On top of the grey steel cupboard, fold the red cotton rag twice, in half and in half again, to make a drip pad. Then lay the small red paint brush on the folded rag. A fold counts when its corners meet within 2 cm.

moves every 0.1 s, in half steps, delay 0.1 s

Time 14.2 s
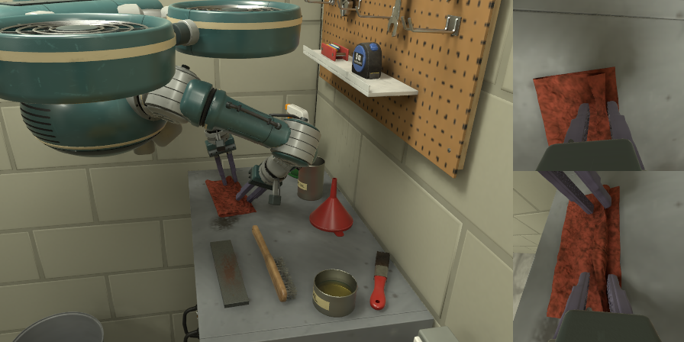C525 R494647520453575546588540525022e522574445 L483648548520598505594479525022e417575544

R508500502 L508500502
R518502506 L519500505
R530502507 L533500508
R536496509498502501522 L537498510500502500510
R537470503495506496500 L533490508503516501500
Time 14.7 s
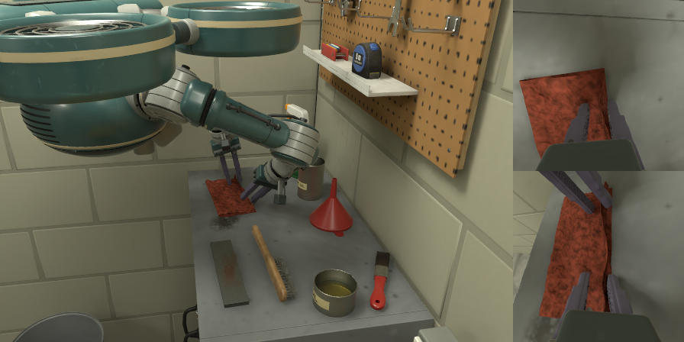C525 R499647522453575546588541524022e521575446 L489648550520598505595479525022e423575539

R535444493492510491500 L525482506507530500500
R544448461489510490500 L514478503509538499500
R556470431488512491500 L505478501508538502500
R563488412488512491500 L501478502508538502500
R566494408489512490500 L500478500508538502500
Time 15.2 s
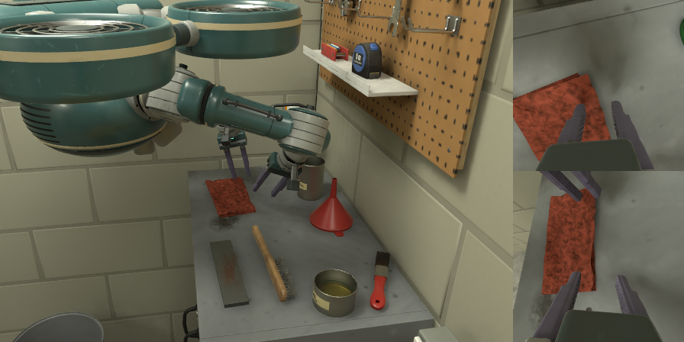C525 R512637510464582543593535512044e524565434 L492643551521598505598479494032e426571538

R566498408489510490500 L494480501507538500500
R568500407488510488500 L491482501507540500500
R565500411488512488500 L488486503507538500500e483488522
R567500410487512489500 L484488505508538502500
R568500407488512491500 L481492507508538502500
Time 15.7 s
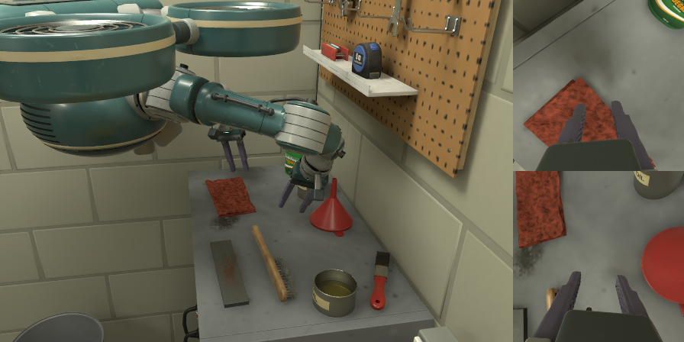C525 R529637487476589538596526499044e521558420 L490638551522597505590482460032e422569543

R567500410489512490500 L481494507508538502500
R567500410488510488500 L481498507508538502500
R567500410488510488500 L479500508507538500500
R567498410488512488500 L479504508507538500500
R568498407487512489500 L478506506508540502500
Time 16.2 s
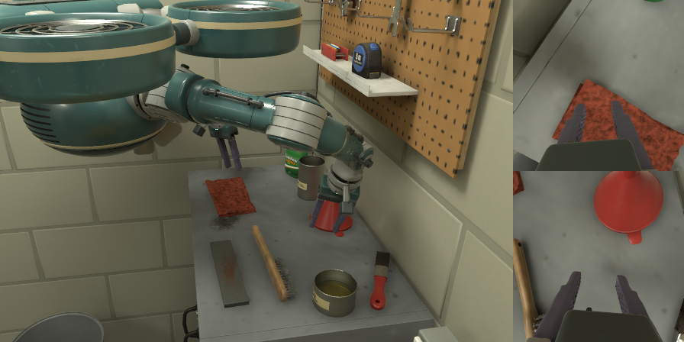C525 R546636463488594531598517487044e518553412 L485638553523597504571486431032e416569548

R569500409488512491500 L480506505508540502500
R567502410489512490500 L481506507507538503500
R565506411488512488500 L484510505507538503500
R564512414488512488500 L486514504507538500500
R554518427488512488500 L490516504507538500500
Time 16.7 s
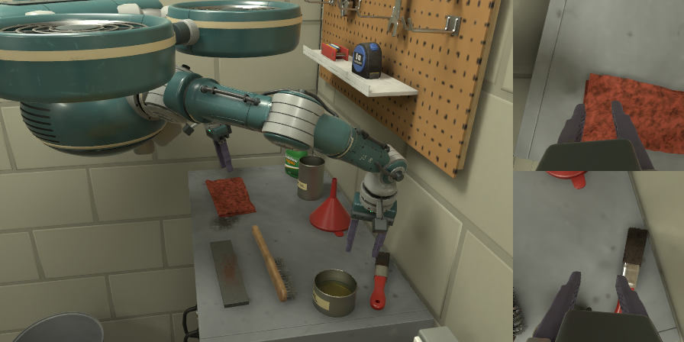C525 R563637440499598522597506476044e517553411 L480640554523597503543492410032e412569550

R539520445488510488500 L495514503507536500500
R522514470491508494500 L500508500505524501500
R508506490
R502502499499500498500
hold
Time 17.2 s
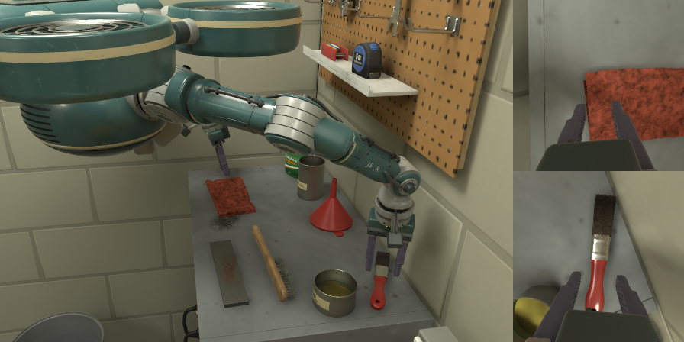C525 R568640433505598517596500470044e518554412 L479642555523597502526496404032e412570550

hold
hold
R500528504500502500500 L502514503
R501554506 L506526506500502500500
R498556504 L504530507500504500500
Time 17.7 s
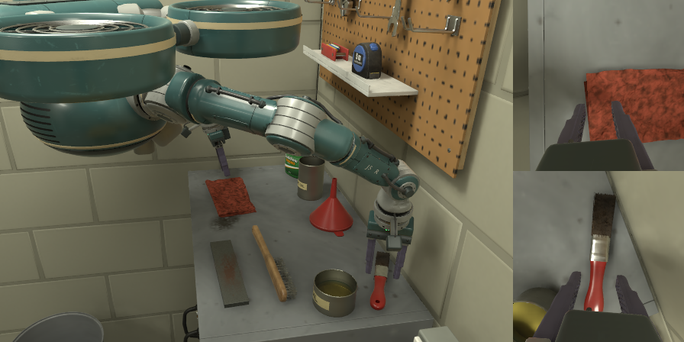C525 R568646433505598517595500470044e519557415 L480645555523597502526496404032e413571549

R500536500500502500460 L505526504
R500518500500502500460 L504528502
R501506502500500500460 L503530501500500500492
L501518497
L501508495500500500484
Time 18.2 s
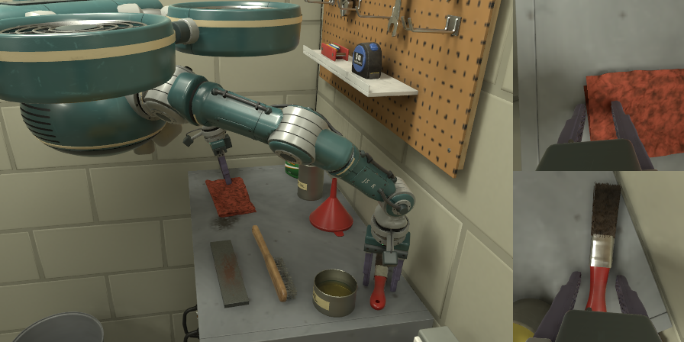C525 R568650434505598517595500469034e520560417 L481651556523597502525496403028e415574546

R500500500500500500466 L502506492
L499506491503500501490
L500506488501500502492
L498506489501500502495
L500506488
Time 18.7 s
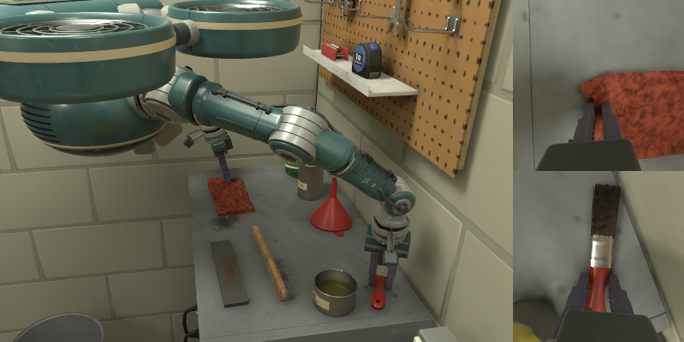C525 R569650434505598517595500469023e520560417 L482651554523597502525496403007e416575546

L499506491
hold
L499506494
hold
hold
hold
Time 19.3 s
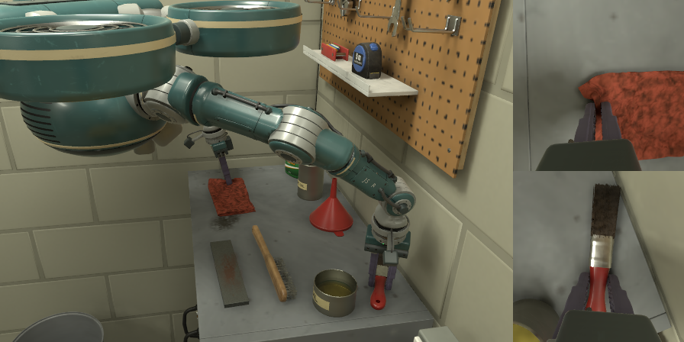C525 R569650434505598517595500469023e520560417 L482651553523597503525497403007e416575546

hold
hold
R498500497
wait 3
R499484498 L501480486
R499468498 L504452472500500500500
R502452499 L512430458
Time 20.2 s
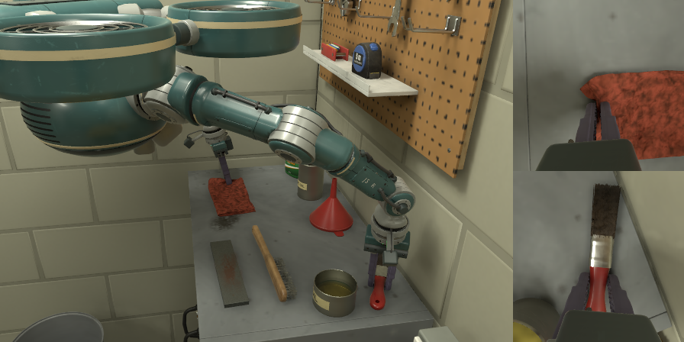C525 R568649433505598516595500469023e519558415 L482648551522597502525497403004e415573547

R500450500 L514428454
R500464500 L510454466501500502500
hold
hold
L500500500
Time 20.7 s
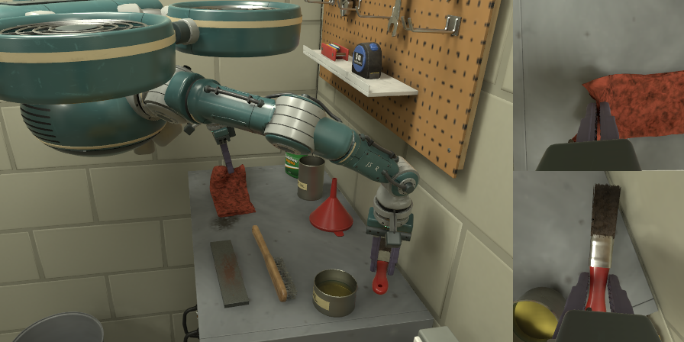C525 R568640433505598517595500469023e518554412 L484637544522597504525498403004e416569548

hold
hold
hold
R501500502
R502500503
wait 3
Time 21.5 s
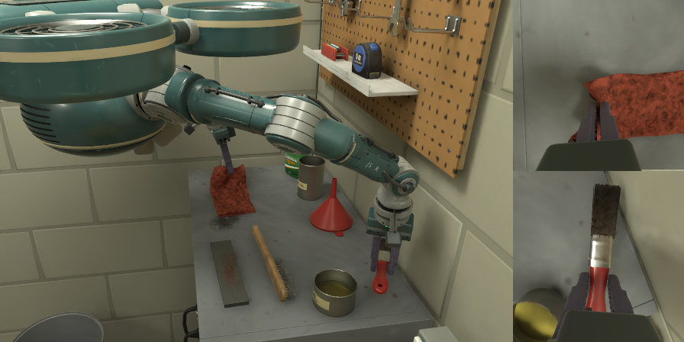C525 R568640434505598517595500469023e518554412 L484637544522597503525498403004e416569548

L508482467e512486497
L518468433
L526476412502500499500
L523502411
L522530416503500501500
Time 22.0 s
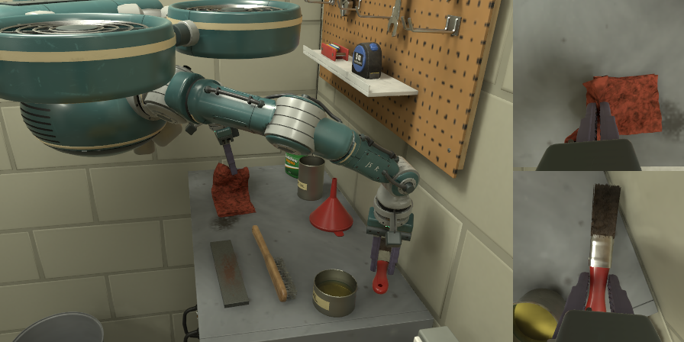C525 R568640434505598517595500469023e518554412 L488633528523597504525498403004e423567544

L520550425
L516556446
L509552464
L506530482
hold
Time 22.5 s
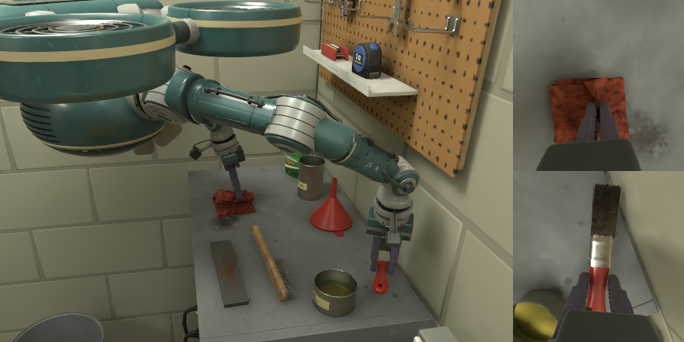C525 R568640434505598517595500469023e518554412 L491645516522597505525500403004e429574534

hold
hold
hold
L501508495
L503516489500500500518
L503514489
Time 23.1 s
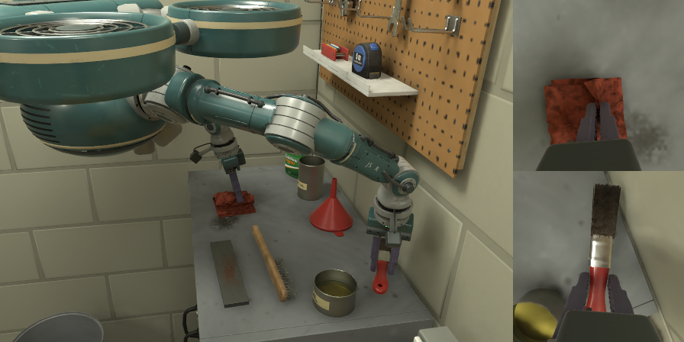C525 R568641434505598517595500469023e518554412 L492646514522597505525499403004e429575533

hold
hold
hold
hold
hold
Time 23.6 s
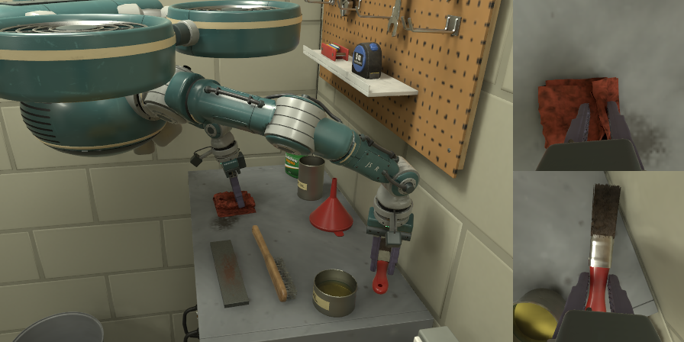C525 R568640434505598517595500469023e518554412 L492647514522597505525499403022e429575532

hold
L502506492
L505510481
L509508469
L509498464
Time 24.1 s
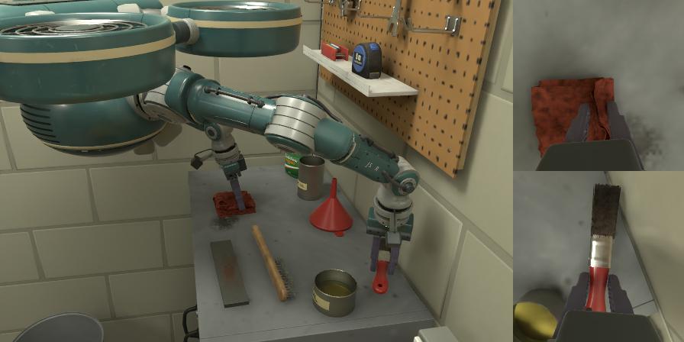C525 R568641434505598517595500469023e518554412 L493648510522597505525499403022e431576530

L507468470
L498440482500500500540e508468514
L471434513497500499540e484466550
L439448542497500499540e454474578
L417468560497500499540e428486586
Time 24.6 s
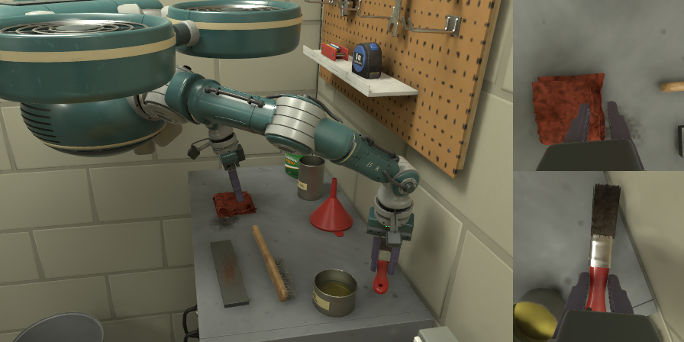C525 R568640434505598517595500469023e518554412 L488636510523597504525499403022e428570537

L408482564498500501540e418488581
L406488565498500501540
L408490564498500501540
L420492553498500501533
L439494542497500502500
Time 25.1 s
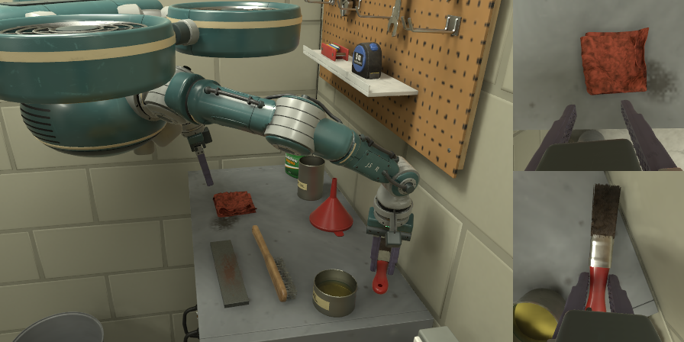C525 R568641434505598517595500469023e518554412 L466633525523597503525497403062e406568554

L465498524
hold
hold
hold
hold
hold
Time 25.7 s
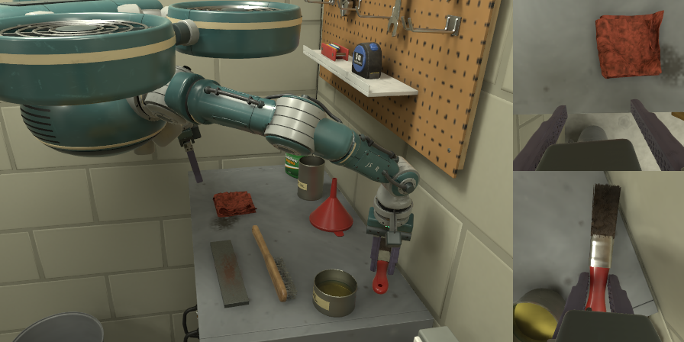C525 R568641434505598517595500469023e518554412 L462632528522597502525496403080e401567556

hold
R488474512500488500500
R474452527500474500500
R455448549500468500500
R438462568501468502500
R429480579501468502500
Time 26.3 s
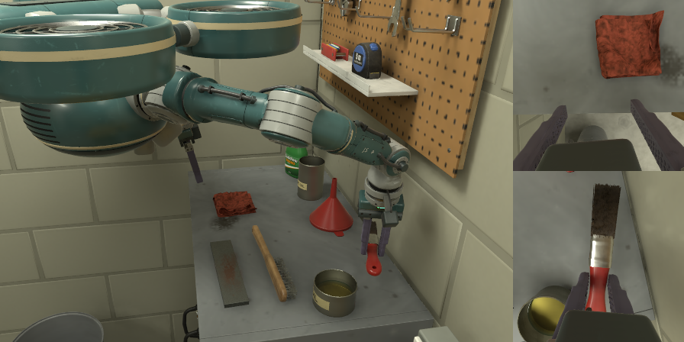C525 R560632443502599517599499489023e515549408 L462632528522597502525496403080e401567556

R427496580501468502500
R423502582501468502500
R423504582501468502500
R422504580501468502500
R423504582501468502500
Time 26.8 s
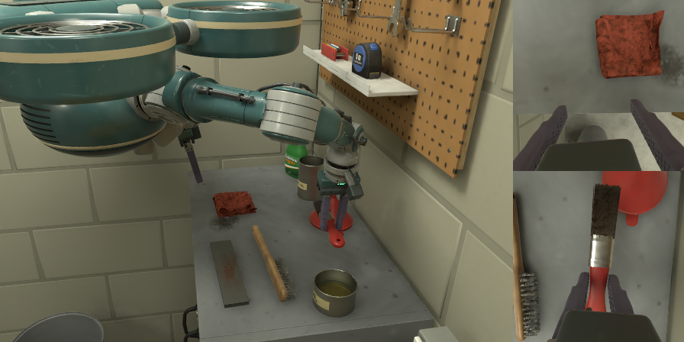C525 R541631463497599517599500517023e517550410 L462632528522597502525496403080e401567556

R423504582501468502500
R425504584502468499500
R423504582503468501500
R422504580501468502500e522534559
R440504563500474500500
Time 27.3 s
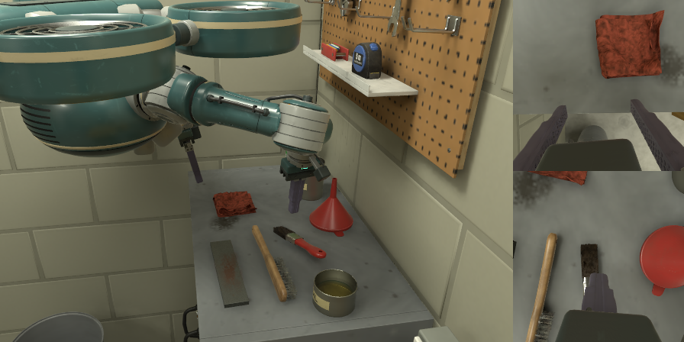C525 R521633484492598516590500544000e522559421 L462632528522597502525496403080e401567556

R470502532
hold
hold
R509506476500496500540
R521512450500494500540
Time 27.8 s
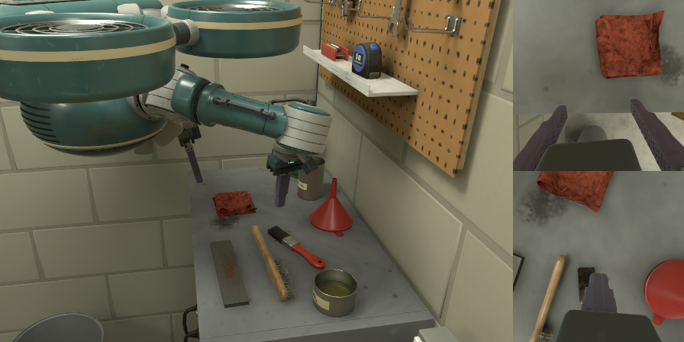C525 R518633487492599515587499550000e523560424 L462632528522597502525496403080e401567556

R528520427500492500540
R530526423500492500540
R528530434500492500533
R519528451500492500500
R511518472
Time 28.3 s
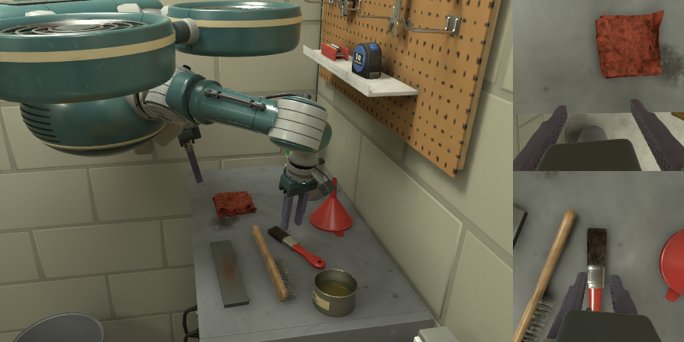C525 R525640470491598515583499556038e519554414 L462632528522597502525496403080e401567556

hold
hold
hold
hold
R505528497500494500500
R507552493500490500500
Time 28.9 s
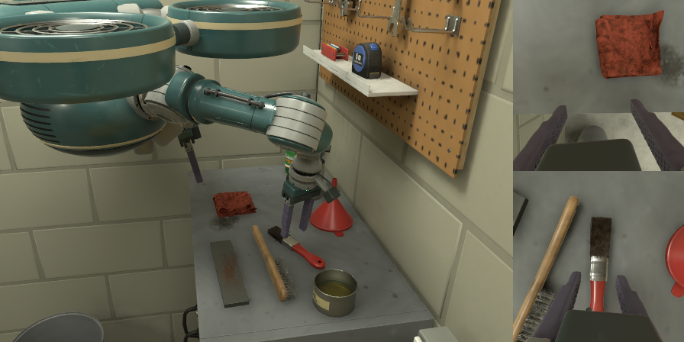C525 R526642469491598514582499557044e519555414 L462632528522597502525496403080e401567556

R505554492
R502534496500498500460
R500518500500500500460
R500506500500500500460
hold
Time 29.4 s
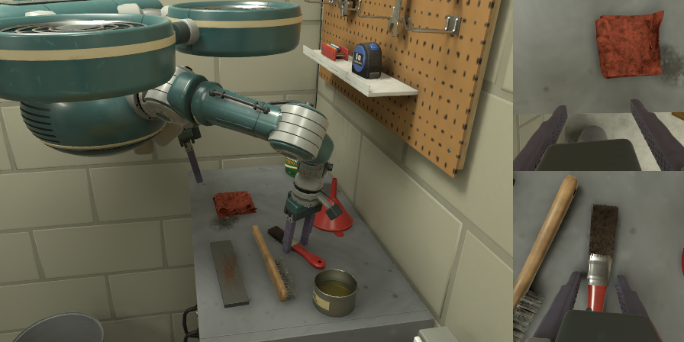C525 R526651468490598514580500560044e520559416 L462632528522597502525496403080e401567556

hold
R500500500500500500463
hold
hold
R500484500
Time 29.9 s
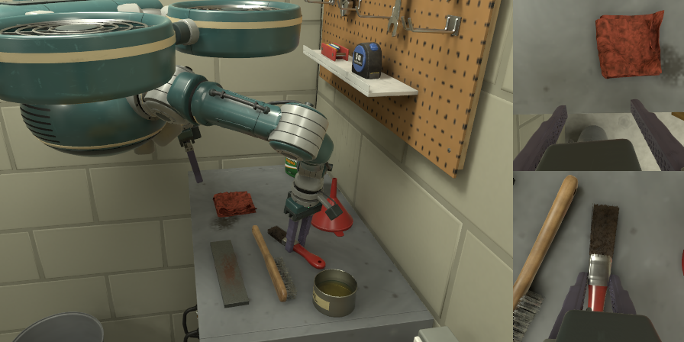C525 R526650468490598514580500560027e520558416 L462632528522597502525496403080e401567556

R500466500
R500452500
R500450500
R500466500
R500486500
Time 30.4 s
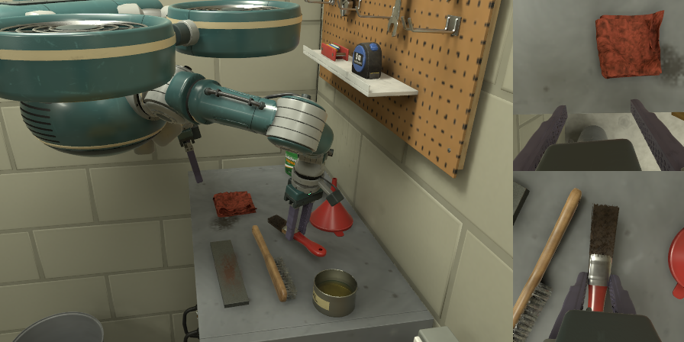C525 R526641468490598514580500560027e519554413 L462632528522597502525496403080e401567556

hold
hold
R477490531500494500500
R453482561500488500500
R439482584500486500500
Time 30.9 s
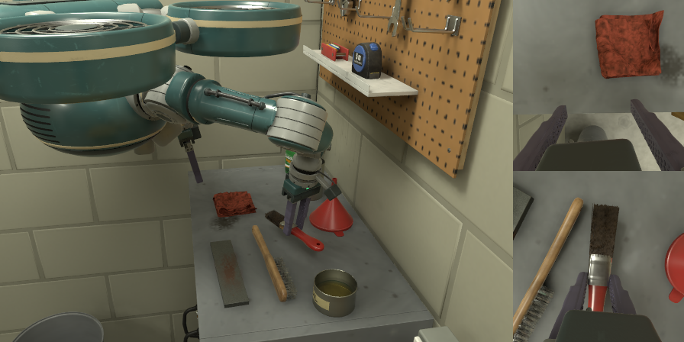C525 R522639473489599514577500563027e520556416 L462632528522597502525496403080e401567556

R434488587500486500500
R432494588501486502500
R432496588501484502500e514540585
R432498588501484502500e509534595
R430498589500484500500
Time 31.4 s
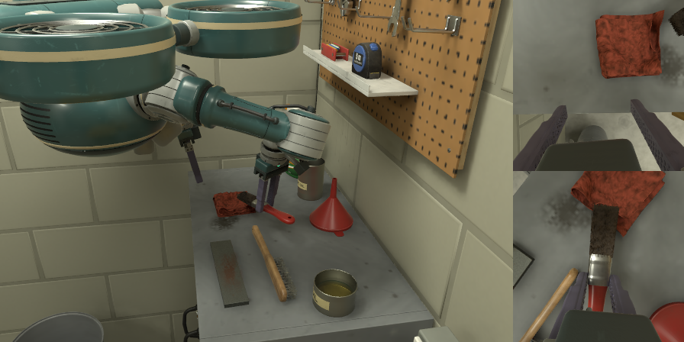C525 R505637496487598512568500573027e524566436 L462632528522597502525496403080e401567556

R433498586500486500500
R432498588500486500500
R432502588503486501500
R436510584503486501500
R454530559
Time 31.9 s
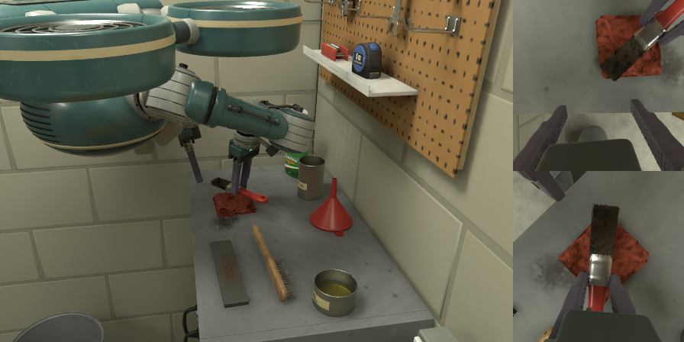C525 R488638518486598510559500581027e519574461 L462632528522597502525496403080e401567556

R478546532
R501546502
R516538488
R520528483
R517520485
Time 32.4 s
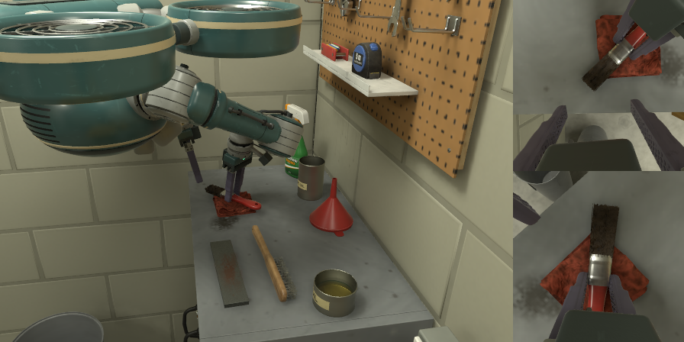C525 R487648520485598510558500582027e516578463 L462632528522597502525496403080e401567556

R509510492
R504504495
R500500500
hold
hold
hold
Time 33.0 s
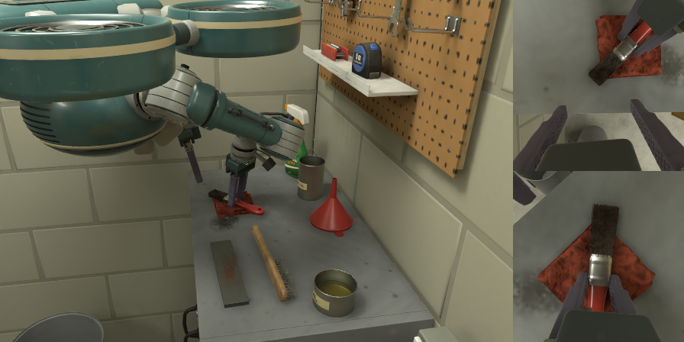C525 R488649519486598510558500582027e516578462 L462632528522597502525496403080e401567556

R500500500499500498515
hold
hold
hold
hold
hold
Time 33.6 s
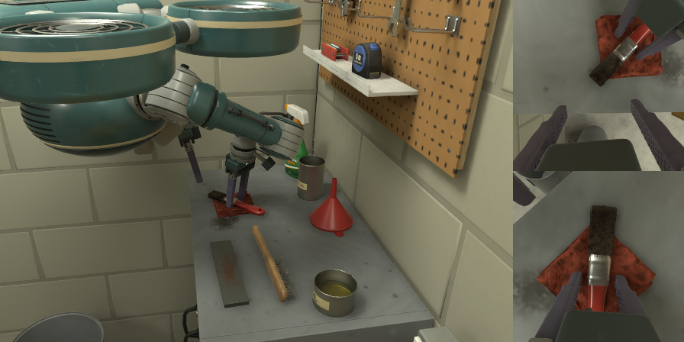C525 R488649519486599510558500582042e516578462 L462632528522597502525496403080e401567556

R500496500
R502472499
R503444498501500502538
R512420488
R519412477
R525418468
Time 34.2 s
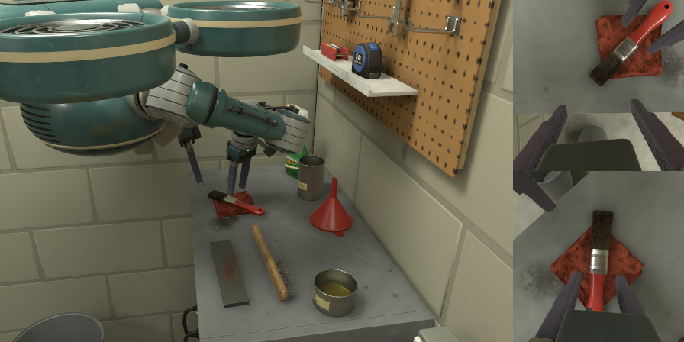C525 R490634517486598511558499582049e520572459 L462632528523597502525496403080e401567556

R526434465
R518462475
R508486490
hold
hold
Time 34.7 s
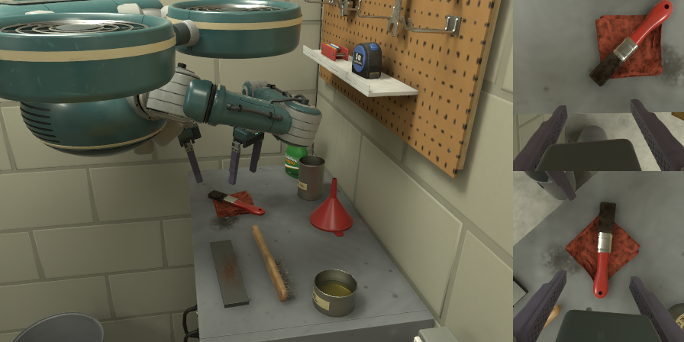C525 R494625512486598511558500582080e523568454 L462632528522597502525496403080e401567556

hold
hold
hold
hold
hold
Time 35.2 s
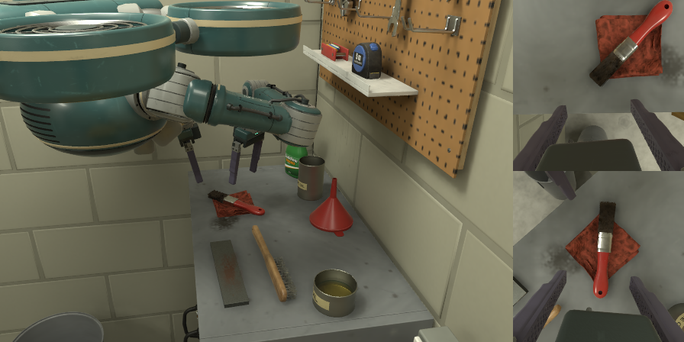C525 R494625512486598510558500582080e523568454 L462632528522597502525496403080e401567556

hold
hold
hold
hold
hold
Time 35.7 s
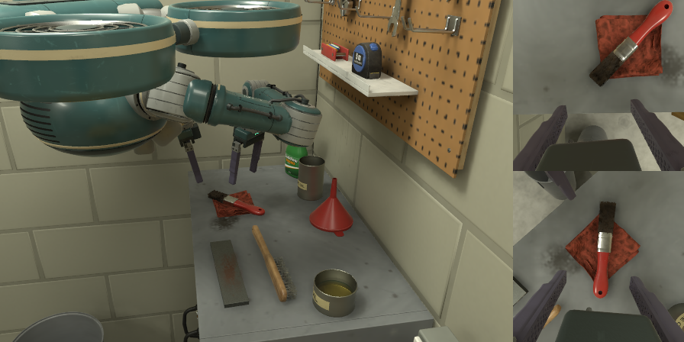C525 R494625512486598510558500582080e523568454 L462632528522597502525496403080e401567556

done
